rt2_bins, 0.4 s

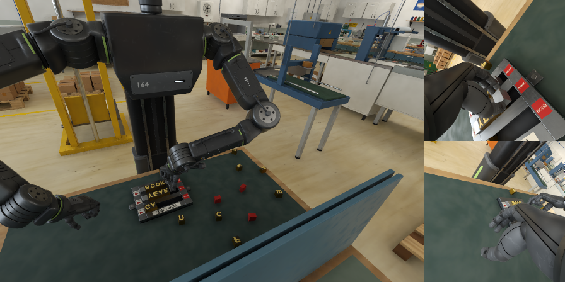R 251 -304 929, 0 0 -100, -62 78 0, 37, tips 12 15 104, 20 65 106, 6 64 105, -8 34 55, -18 33 50. L 200 -20 909, 9 -19 -98, 99 -3 10, 19, tips 13 -23 104, 20 -55 105, 6 -54 105, -9 -36 47, -18 -35 43. Base. Camera 751 -171 1474, -73 42 -54, 46 88 5

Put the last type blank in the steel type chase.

0 128 128 128 128 128 128 138 128 128 128 128 128 128 128 128 128 128 128 128 128 128 128 127 128 122 128 128 128 241 128 128 128 128 128 128 128 128 128 128 128 128 128 128 128 128 128 128
